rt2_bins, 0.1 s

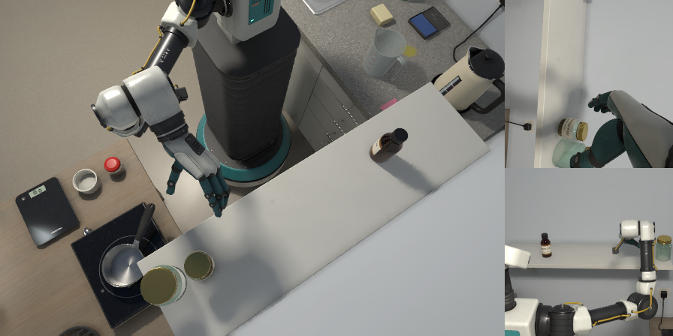R 482 -444 132, 45 -53 -72, 77 64 1, 88, tips 15 -3 124, 21 101 125, 4 101 125, -13 107 122, -28 104 102. Camera 661 -453 817, -23 19 -95, 54 84 4

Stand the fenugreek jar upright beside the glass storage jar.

1 128 128 128 128 128 128 20 128 128 128 128 128 128 128 128 128 128 128 128 128 128 128
